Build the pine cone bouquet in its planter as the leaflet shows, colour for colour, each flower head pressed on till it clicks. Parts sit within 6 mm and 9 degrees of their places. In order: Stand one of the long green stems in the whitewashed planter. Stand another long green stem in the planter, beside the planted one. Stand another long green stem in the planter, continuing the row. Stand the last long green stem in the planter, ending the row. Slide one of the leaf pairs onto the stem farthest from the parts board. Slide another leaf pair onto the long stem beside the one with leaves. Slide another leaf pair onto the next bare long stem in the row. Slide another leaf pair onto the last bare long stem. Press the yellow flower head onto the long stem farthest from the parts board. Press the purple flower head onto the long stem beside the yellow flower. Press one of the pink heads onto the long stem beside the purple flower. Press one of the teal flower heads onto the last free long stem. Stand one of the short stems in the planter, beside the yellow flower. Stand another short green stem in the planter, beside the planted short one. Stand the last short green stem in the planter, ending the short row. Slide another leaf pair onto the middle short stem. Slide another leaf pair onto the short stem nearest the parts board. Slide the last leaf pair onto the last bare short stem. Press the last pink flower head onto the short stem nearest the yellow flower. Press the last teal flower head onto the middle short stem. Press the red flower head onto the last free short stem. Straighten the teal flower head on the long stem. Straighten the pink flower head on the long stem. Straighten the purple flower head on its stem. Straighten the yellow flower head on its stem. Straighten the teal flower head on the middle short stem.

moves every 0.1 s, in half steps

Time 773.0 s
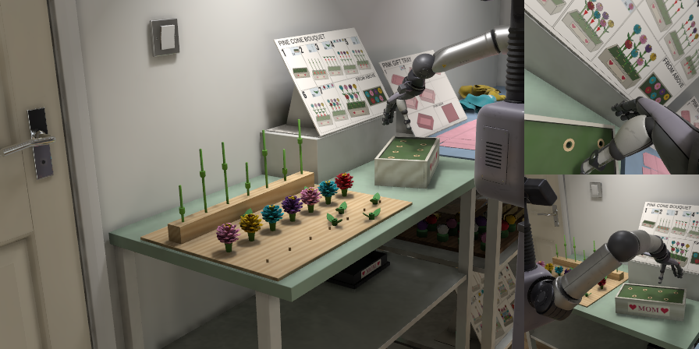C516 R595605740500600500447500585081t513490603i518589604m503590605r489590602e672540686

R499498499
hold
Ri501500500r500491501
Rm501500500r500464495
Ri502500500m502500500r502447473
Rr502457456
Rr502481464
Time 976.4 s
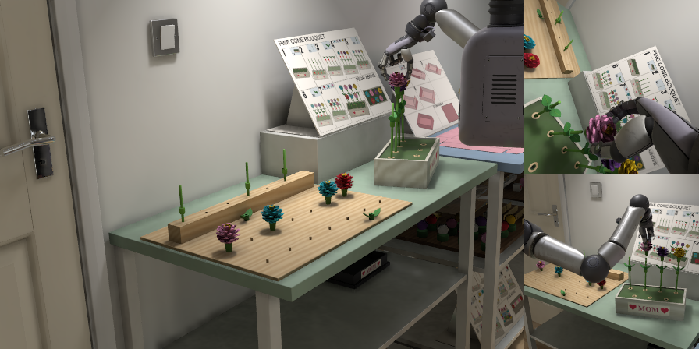C516 R591566717505599514405500532043t513510605i520566605m505565605r492536547e656563664

R501512490
R498510496
R497508500
R499508501
R499508501
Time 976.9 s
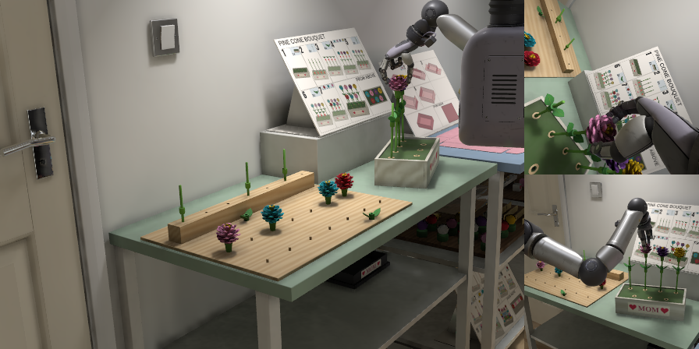C516 R591569717504599515405499532043t513510605i520566605m505565605r492536547e657565662

R499508499
R499506499
R497506497
R499508499
hold
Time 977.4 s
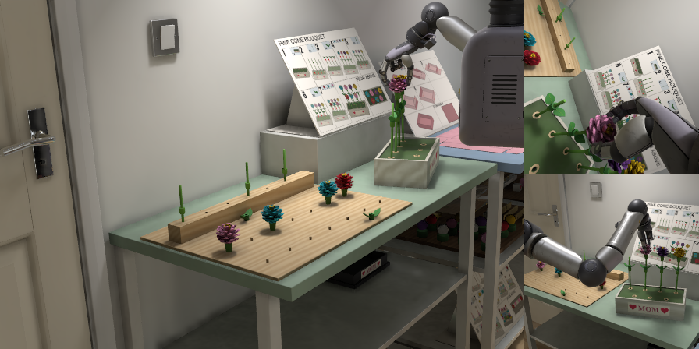C516 R591570717504599515405499532043t513510605i520566605m505565605r492536547e657565662

hold
R499504499500500500500
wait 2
R497504500
R493504502
R490504502
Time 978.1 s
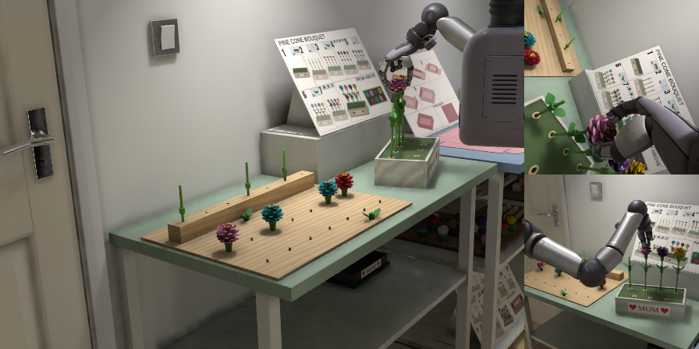C516 R590570717504599515405499532043t513510605i520566605m505565605r492536547e658566662

R489504503
R492508500
R494512500e497508500
R497518500
R497520500
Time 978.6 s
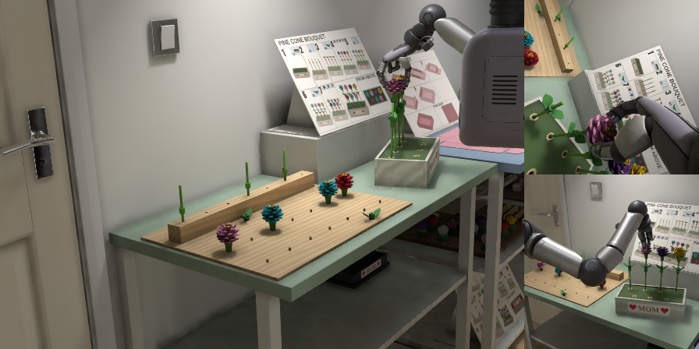C516 R589571717504599516405499532043t512510605i520566605m505565605r492536547e657566663

R499520501
Rt505534491
hold
hold
hold
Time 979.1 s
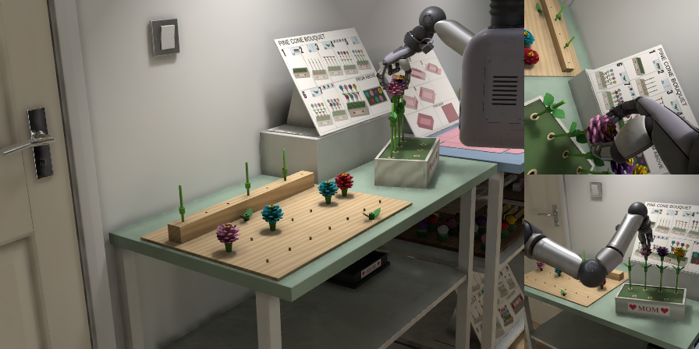C516 R589572717504599516405498532043t513510605i520566605m505565605r492536547e657566662

hold
R497504500
R497498500
hold
hold
R499498499
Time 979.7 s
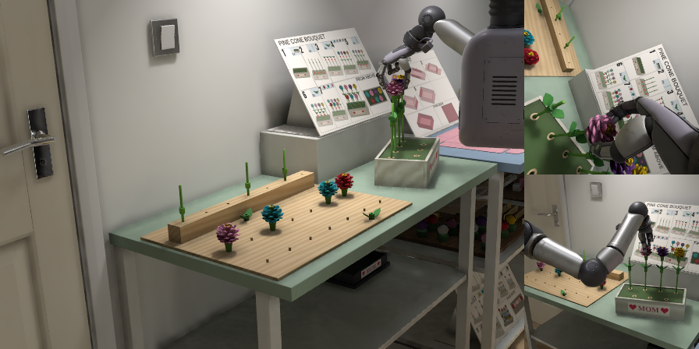C516 R589572717504599515405499532043t514510605i520566605m506565605r492536547e657566663

hold
hold
R497498500t502527494i498486497m500488497r500501499
Rt501520496i499489498m500491498
R494500500t500516498i499491499m500493499
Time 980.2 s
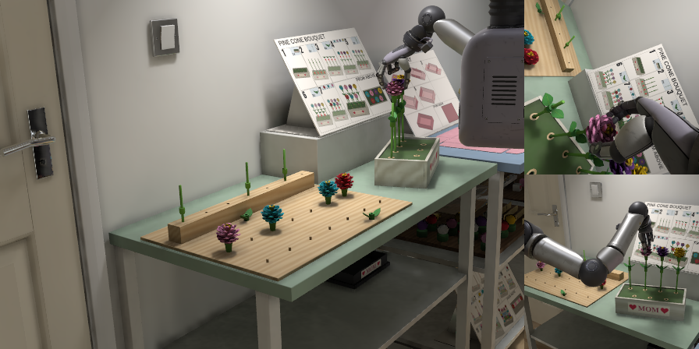C516 R589572718504599515405499532043t514510604i520566605m505565605r492537546e657566663

Rt500512499i499493499m500495499
Rt500510499i499494499m500496499
Rt500509499i499495499m500497499r500499501
Rt500508500i499496500
R499498499t500507500r500499502
Ri499497500r500499502
Rt500507500m500498500r500499502
Rt500503500i500498500m500499500r500500501
Rt500501500i501500500m500499500r500501499
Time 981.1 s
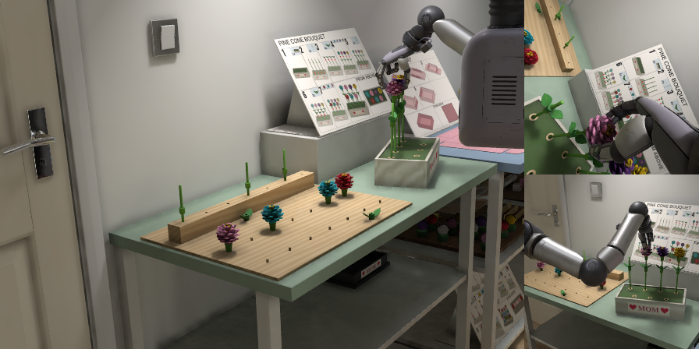C516 R588572718504599515405499532046t513508605i520566606m505565606r492535549e657565663

Rt500499500i500501500m500501500
Rt500497500i500503500m500503500
Rt500496500i499504500m500504500
Rt500495500i500507500m500508500r500499501
Rt500499500r500499504
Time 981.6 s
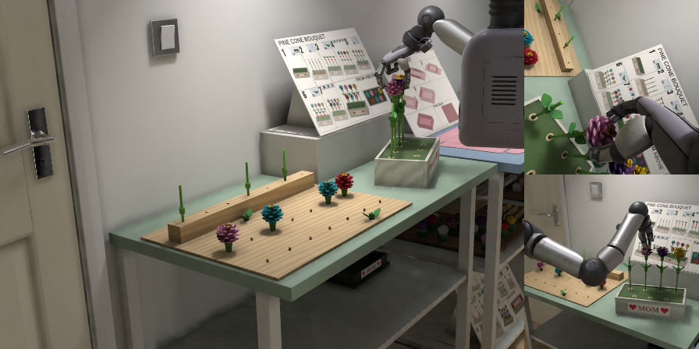C516 R588572718504599515405499532055t513503605i520571606m505570606r492536548e657565663

Rr500499505
Rr500499505
Rr500499504
hold
hold
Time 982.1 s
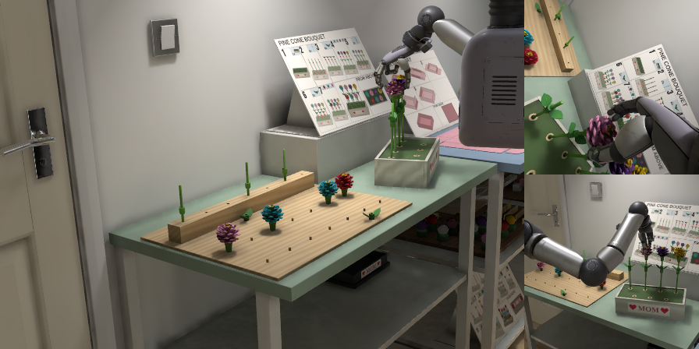C516 R588572718504599515405499532058t513504605i520574606m505574606r492534555e657565663

R499478499t499498500i500502500m500502500
R497454495
R480432477
R462426453500502500500
R438442426
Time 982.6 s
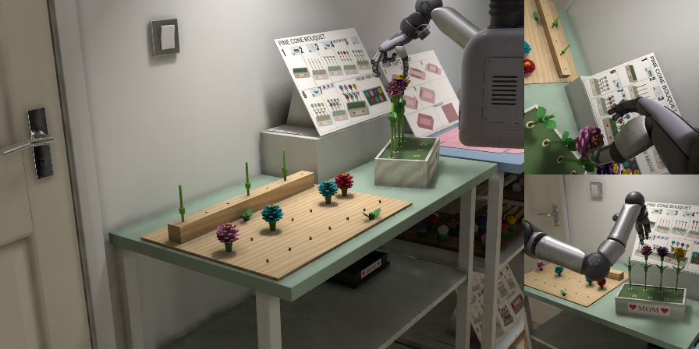C516 R585562714504599515405499532062t512502605i520576606m505576606r492534555e655561665

R423470407500504500500
R414500396500504500500
R412522392499506501500e489486509
R413536393499508501500e488484511
R416546396497508503500e480476514
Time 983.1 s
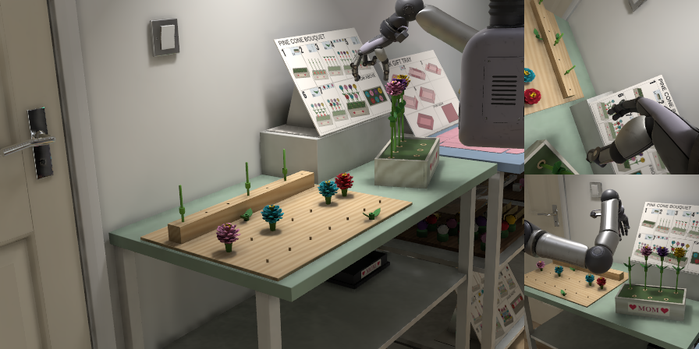C516 R568563692505599515407499536062t512502605i520576606m505576606r492534555e653557668

R418556400497508500500
R419562401496510502500
R421570402499510501500
R424574405497510503500
R426580409499508501500
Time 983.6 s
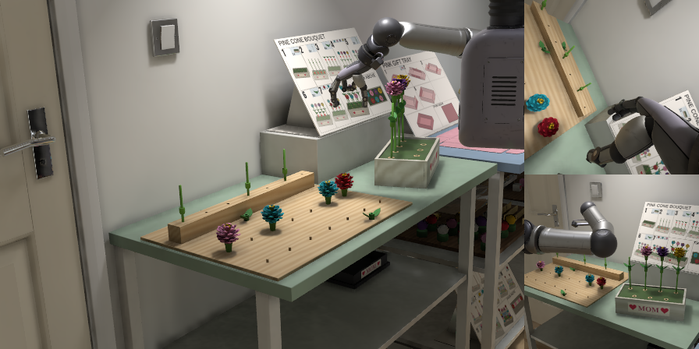C516 R552577672505599513410499543062t512502605i520576606m505576606r492534555e645546672

R429586412497508503500
R430592416499508501500
R435596420499508501500
R439602427499506501500
R445606435
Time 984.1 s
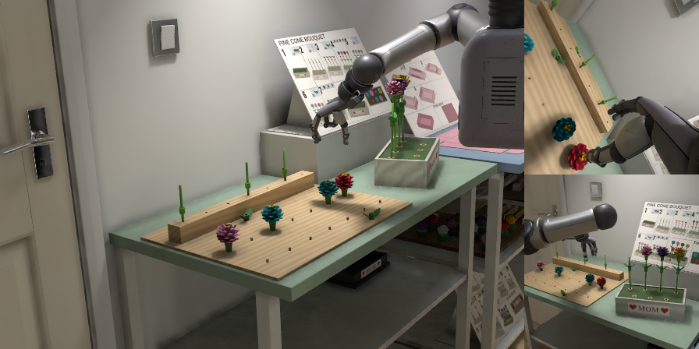C516 R538597656506599512412499548062t512502605i520576606m505576606r492534555e622529675

R459604453497502503500
R474594472
R491576489499502501500
R501556501
R503532505
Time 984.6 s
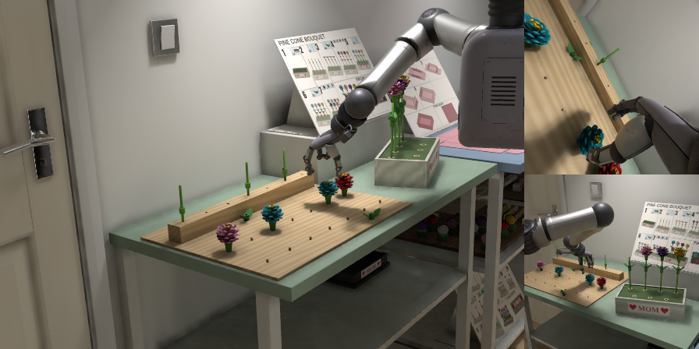C516 R534614652505599511413499549062t512502605i520576606m505576606r492534555e606531673

R503514503
hold
hold
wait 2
R506516505
R510534509
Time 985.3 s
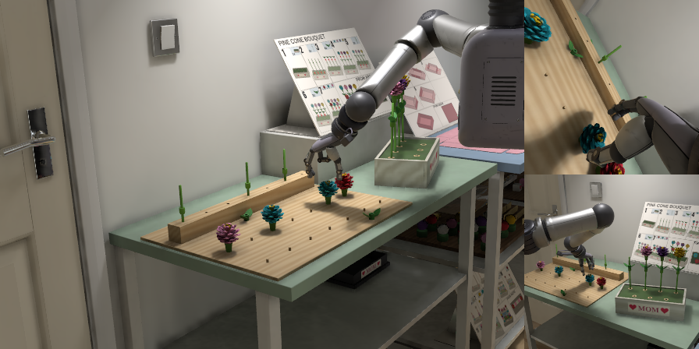C516 R535616652505599511413499549062t512502605i520576606m505576606r492534555e606532673

R513546512
R512542511
R507526507
R503512503
hold
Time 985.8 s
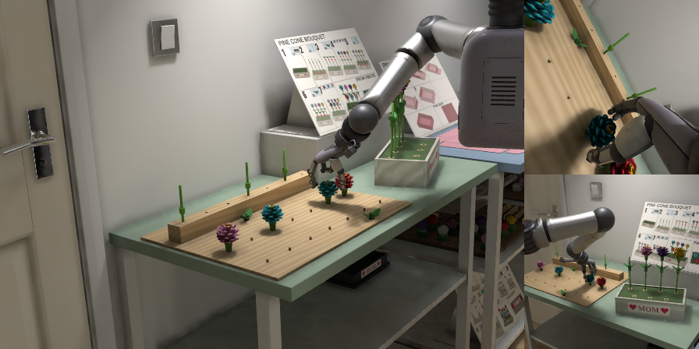C516 R537623654505599511413499549062t512502605i520576606m505576606r492534555e605535674

hold
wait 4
Rt500508500i500493500m500492500
R500500497t500511500i500489500m500488500
Rt500511500i500490500m500488500
Rt500505500i500496500m500498500
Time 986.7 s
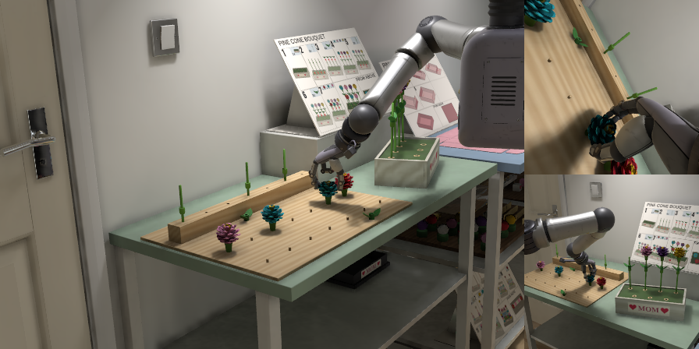C516 R537623654505599511413499549047t512509605i520568606m505568606r492534555e605535673

Rt500501500i500500499m500498499
R500500497t501506499i499498499m500496498r500500499
Rt501511499i499495499m500494498r500500497
Rt501512499m500494499
Rt501512499i500494500m500493499
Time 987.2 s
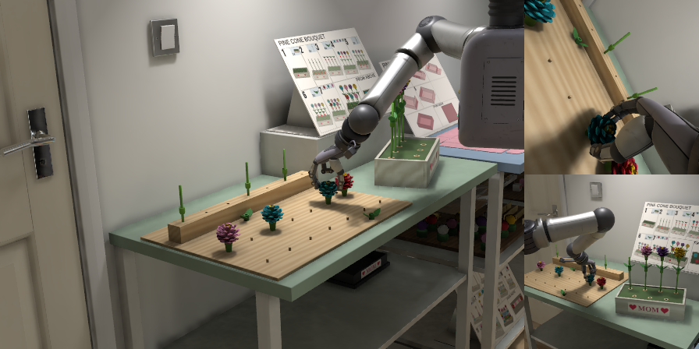C516 R537623654505599511413499549046t512509604i520567605m505568605r492534553e605535673

Rr500500498
Rr500500498
Rr500500498
hold
Rr500500498
hold
hold
R501500499r500501498
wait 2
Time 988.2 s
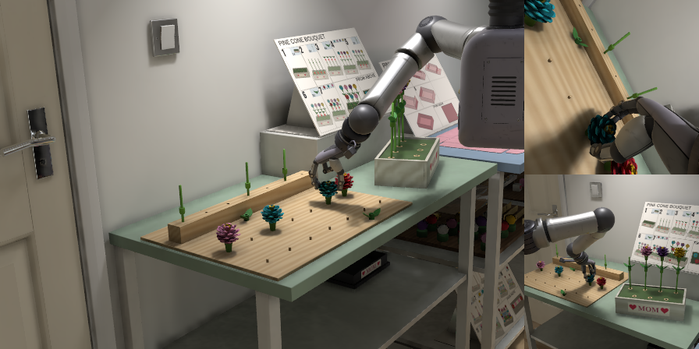C516 R537623654505599511413499549045t513509604i520567605m505567605r492535547e605535673

Rt500509499i499496499m500495499r500501499
Rt500507500i499497500m500495500
Rt500506500m500496500r500501501
R501502499t500505500i500498500
Rm500496500r500500502
Rt500504500r500499502
Ri500498500m500497500r500499502
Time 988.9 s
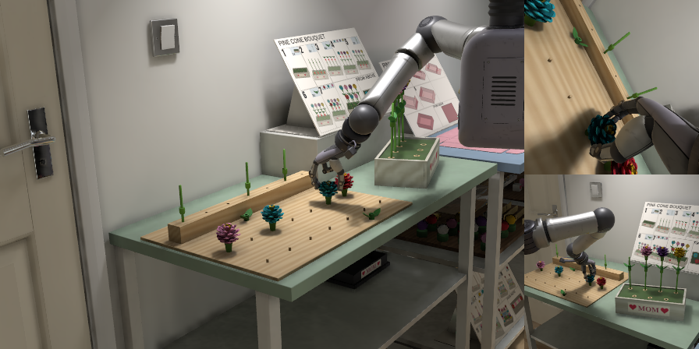C516 R537623654505599511413499549047t512508605i520567605m505568606r492535549e605536674

Rr500499502
Rt500504500
Rr500500501
Rt500502500i500499500m500498500
Rt500501500i499500500m500499500r500500499
Rt500498500i500502500m500502500r500500499
R500500497t500497500i500503500m500503500
Rt500496500i500504500m500504500
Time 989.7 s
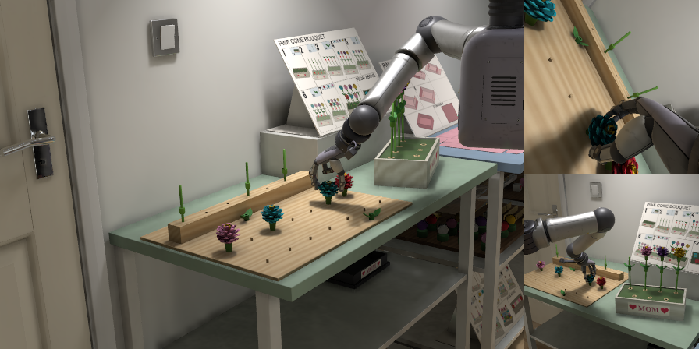C516 R537624654505599511413499549052t512506605i520570605m505571606r492535550e605536674

R499498499t500494500i500508500m500507500r500500501
Rt500496500i500506500r500499503
Rm500504499r500499504
Rt501500500r500499504
hold
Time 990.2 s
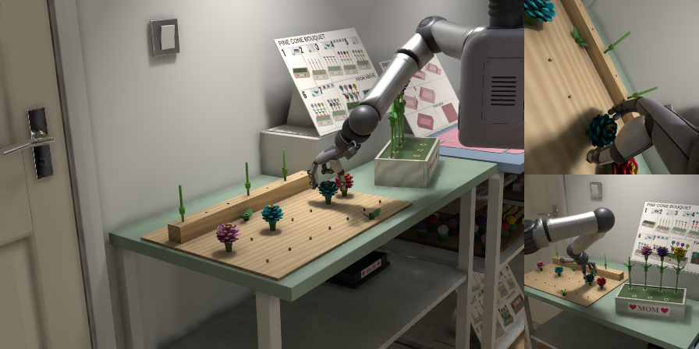C516 R537624654505599511413499549062t513502605i520576605m505577605r492533555e605536673

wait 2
R500498497500494500500
R500496497500490500500
R500496497500486500500
R500496497500488500500
R500498497500492500500
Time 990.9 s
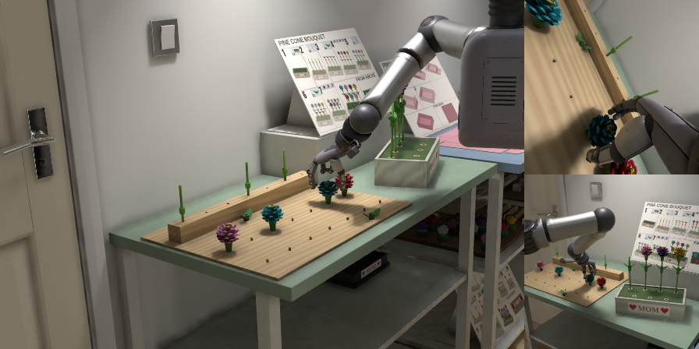C516 R537623654504599512410499543062t513502605i520576605m505577605r492533555e607535674

hold
R500498500500498500500
R500498500
hold
hold
hold
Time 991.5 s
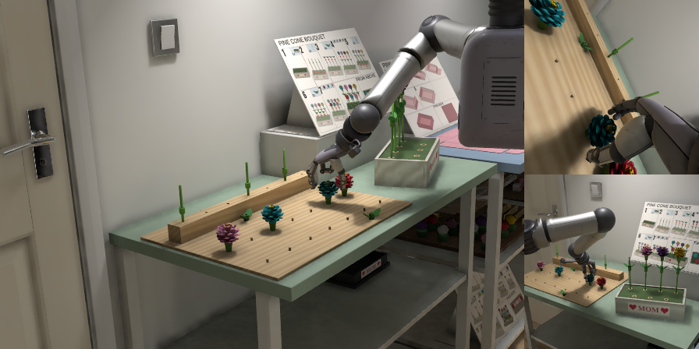C516 R537623654504599511409499541062t513502605i520576605m505577605r492533555e607535674

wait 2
Rt500508500i500492500m500491500
Rt500511500i500489500m500488500
Rt500511500i500489500m500488500
Rt500502500i500500499m501500500
Rt500504500i500500499m501500500
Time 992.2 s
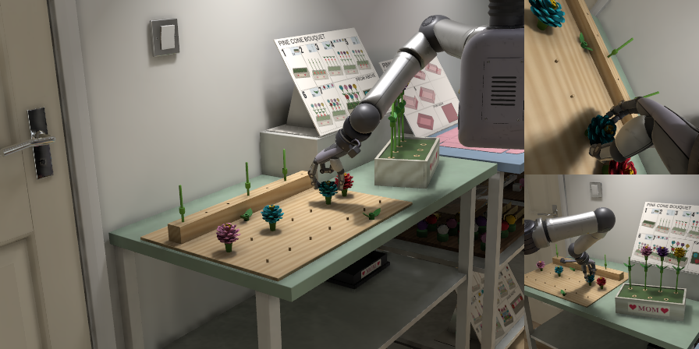C516 R537623654504599511409499541048t513508605i520569605m505569605r492533555e607535674

Rt500509499i500498500m500498499r500500498
Rt501511499i499495500m500495499
Rt501509499r500500497
Rt501511499i499492500m500492499
Rr500500498
Rr500500498
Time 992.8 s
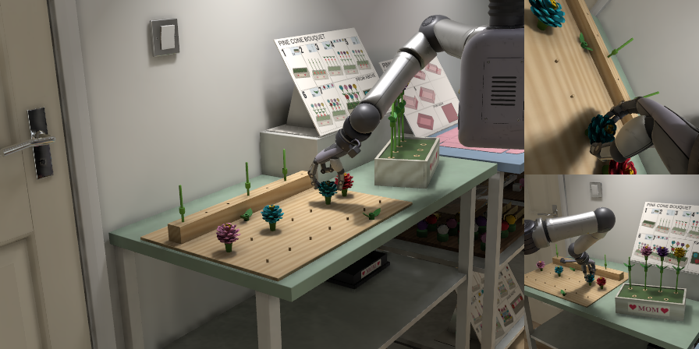C516 R537623654504599511409499541045t513510605i520568606m505568605r492533551e607535674

Rm500494499r500500498
hold
Rt500512499r500501498
Rt501516498i500492499m499492499
Rt502527494i499486498m499487497
Rt503537489i499481496m499482495r500501499
hold
Rt503538488i498479495m500481494
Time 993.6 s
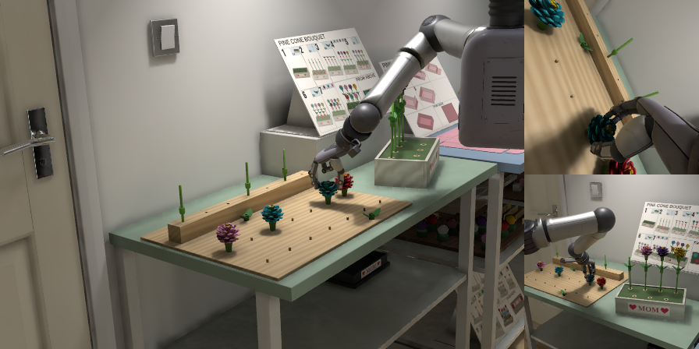C516 R537623654504599512409499541043t513511605i520567606m504567605r492535548e607535674

Rr499501499
hold
hold
R500490497
R501474499
R506442505
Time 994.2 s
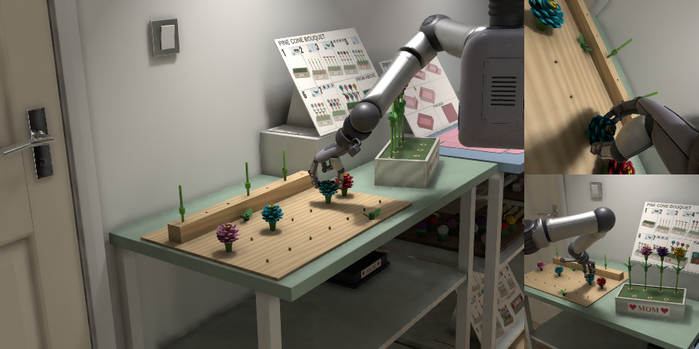C516 R537622654504599511409499541043t513511605i520566605m504566605r491536547e608535674

R515412513
R528388525500498500500t504536489i499481496m500483495
R539376535
R546374541500496500500t503535489i498482496
R551376545500494497500t503534490m501485496
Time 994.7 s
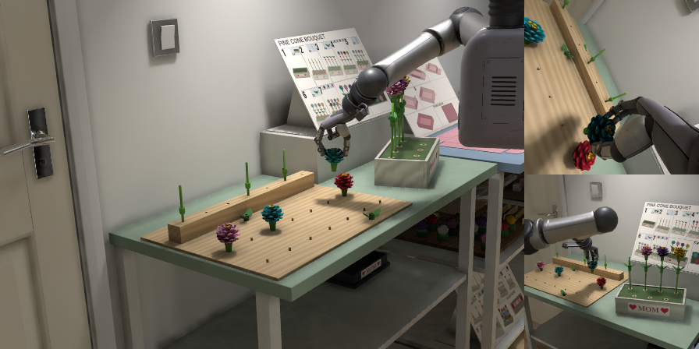C516 R542600660504599512409499541042t513511605i521566605m504565605r491536547e628532675

R557382551500494497500t503533491
R561386555500492497500e597600479
R566390559i498483497e574598475
R572394564501492499500e554580473
R575400570501494499500t503532491m500486496
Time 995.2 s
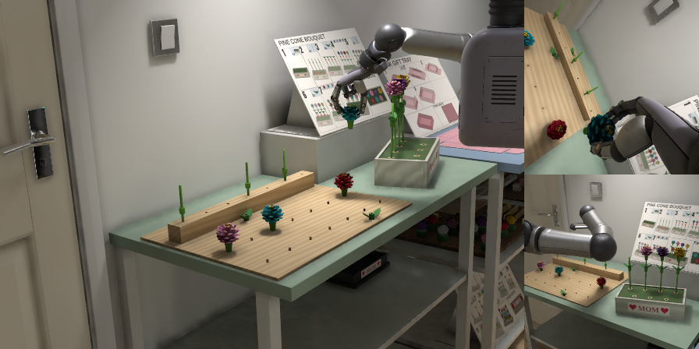C516 R555577672503599512407499536042t513511605i520567605m505566605r491536547e647550671

R581408575501494499500
R585418582500494497500e527532481
R590428586
R593446588500496497500
R593466588501498499500
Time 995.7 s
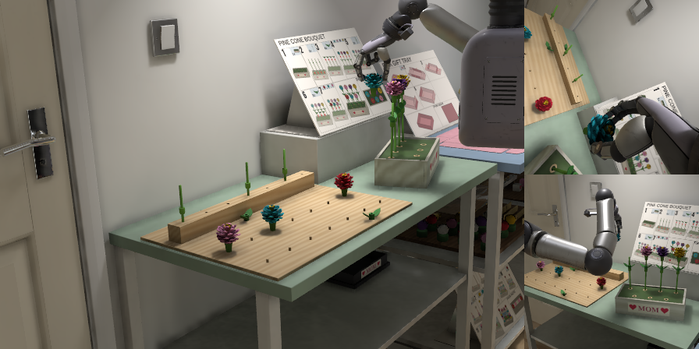C516 R572560689503599512405499532043t513511605i520567605m505566605r491536547e653559667

R581498578e528524477
R566522562
R540538536
R519538517501500499500
R504528504t502524495i498487498m500489497
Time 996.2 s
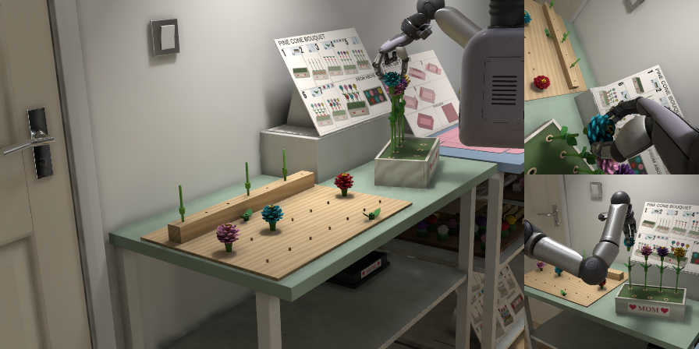C516 R584563701503599512405499531043t513511605i520567605m505566605r491536547e658564663

Rt502523495m500490497
hold
Rt502525494m500489497
Rt503527493i498485497m500488497
R499498499t503528493
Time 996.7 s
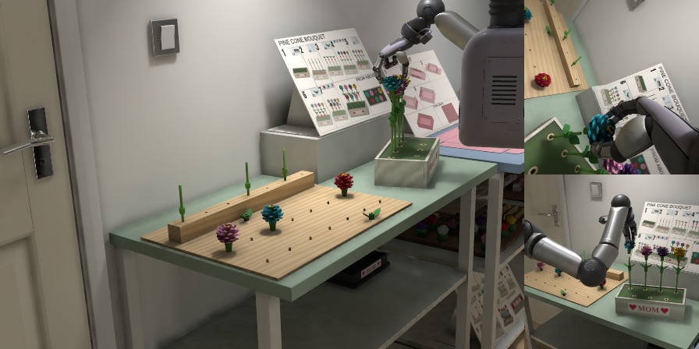C516 R584566701503599512405499531043t513511604i520567605m505566605r491536547e658565662

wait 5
R497498497
hold
hold
R499498499
Rt501528493
hold
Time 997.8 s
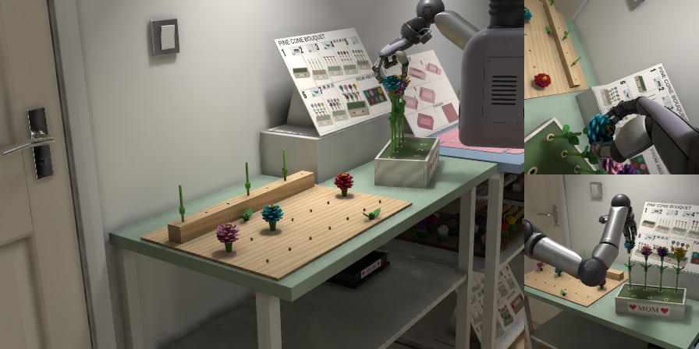C516 R584565701504599512405500531043t514511604i520567605m505566605r491536547e658565662

hold
hold
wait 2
R502504491513500498500
R506512484523500499500
R506514484523500499500
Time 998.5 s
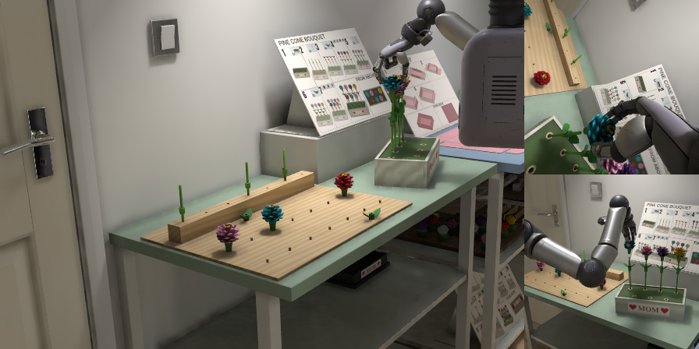C516 R584566700504598518405498531043t513511604i520567605m505566605r491536547e659566661

R504514490
R500510497
R497510500
R497508500
R497506500
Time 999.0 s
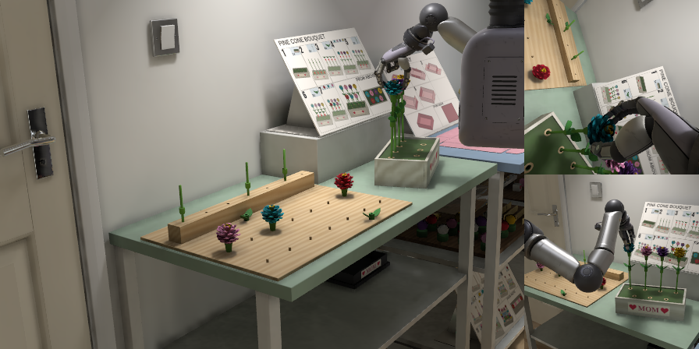C516 R585569700504597523405497531043t513511604i520567605m505566605r491536547e661568659

R499506499
R499506499
R499508499
R499508499
Rt502530493i498484497m501487497
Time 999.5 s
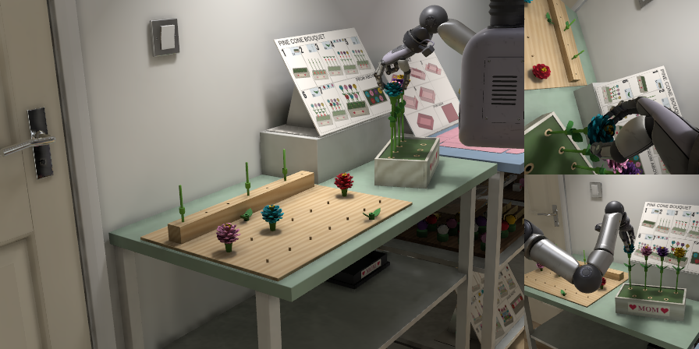C516 R585570700504597523405496531043t513511604i520567605m505566605r491536547e661569658

Rt503533491i498482497m500485496
Rt503537489i498480496m500483495
Rt504538487i498479495
hold
hold
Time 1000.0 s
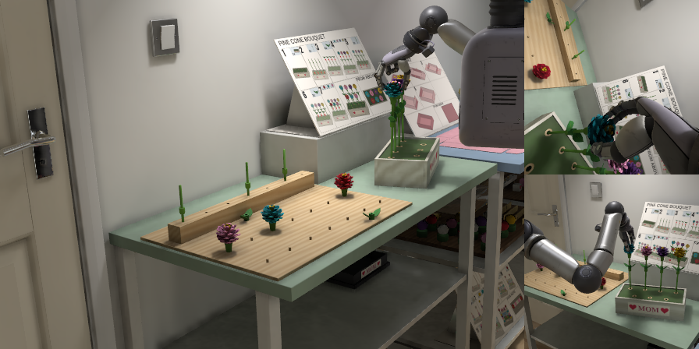C516 R585570700504597523405496531042t512511604i520566605m505566605r491536547e661569658

R497504503
R495504506
R492504509t505536489i498480496
R491506510t504534490i498481496m500484495
R492508509t504533490i497482496
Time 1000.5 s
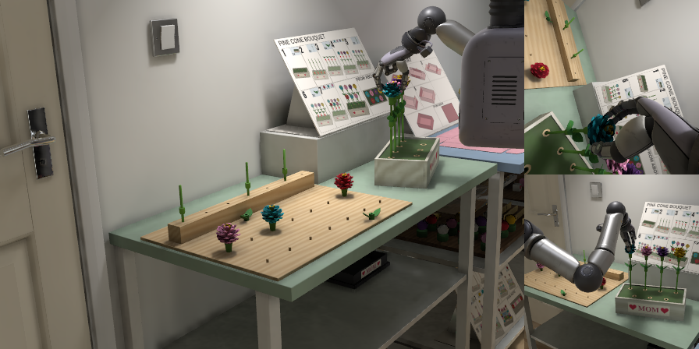C516 R584570701504597523405496531042t512511604i521566605m505565605r491536547e661568659

R493512505t504531491i497483496m500486496
R496518502t504530492i498483497
R497522500t504531492
R500522500t504534490i498482496m501485496
Rt504535489i498481496m501484495
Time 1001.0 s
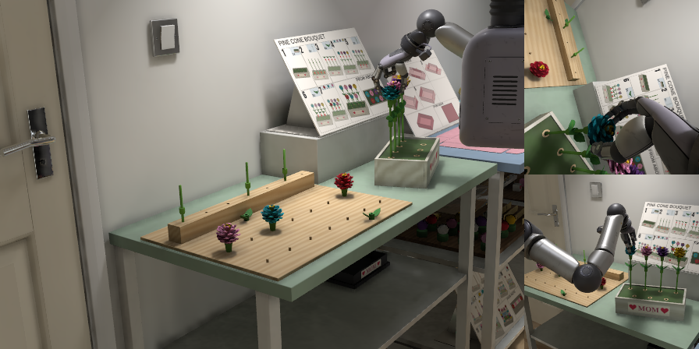C516 R584572702504597524405496531043t513511604i520567605m505565605r491536547e661568658

Rt504536489
Rt504537489i498480496m500483495
Rt504537488
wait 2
R497504500t505536489
R497498500
R496496502
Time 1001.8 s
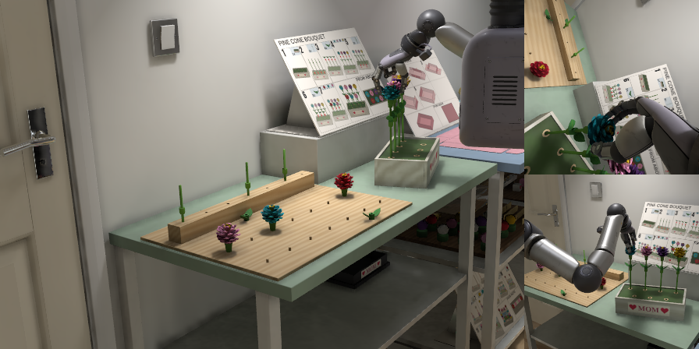C516 R584572702504597523405496531042t513511604i520566605m505565605r491536547e661568658

hold
hold
Rt503528493i498484497m501488497
Rt502526494i498486497m501489497
hold
Rt501520497i498489498m500492498
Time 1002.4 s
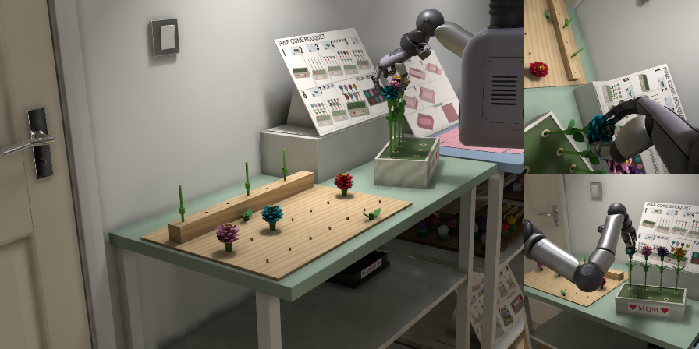C516 R583572702504597523405497531043t514511604i520567605m505565605r491536547e661568659

Rt501515498i498491499m500494499
R497500500t501512499i498493500m500496500
Rt500510499i499494499m501497499
Rt500509499i499495499m501498499
Rt500508499r501500501
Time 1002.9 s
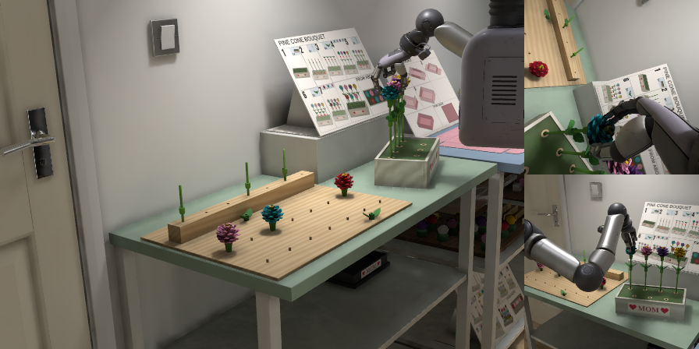C516 R583572702504597523405497531045t513509604i519567605m505566605r491536547e661568659

hold
Rt500507500i500496500r500499502
Rm500498500
Rt500506500r500499502
Rt500505500i500497500m500499500
Rt500501500i500499500m500499500r500501500
Rt500499500i500501500m500501500r500501499
